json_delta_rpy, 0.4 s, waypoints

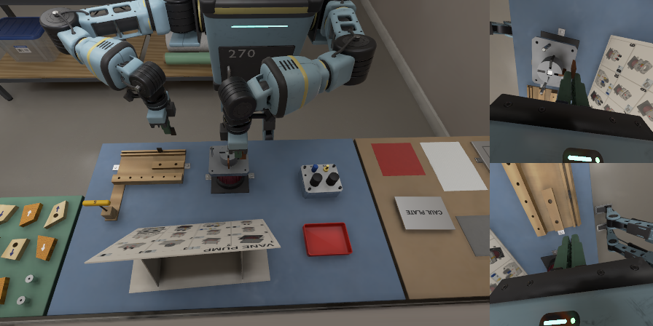R 336 -315 988, 0 0 -100, -100 2 0, 4. L 483 -81 1052, 0 1 -100, 100 -2 0, 4. Base. Camera 880 -94 1643, -52 5 -85, 6 100 2

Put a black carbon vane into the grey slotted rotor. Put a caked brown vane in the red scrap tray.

{"right": {"position": {"x": 31.6, "y": 51.9, "z": 64.2}, "rotation": {"roll": 0.0, "pitch": 0.1, "yaw": 0.0}, "grip": 0.00}, "left": {"position": {"x": 79.2, "y": 115.9, "z": -14.0}, "rotation": {"roll": 0.4, "pitch": 0.2, "yaw": -1.4}, "grip": 0.00}, "base": {"forward": 0.0, "left": 0.2, "turn_left": 0.0}}
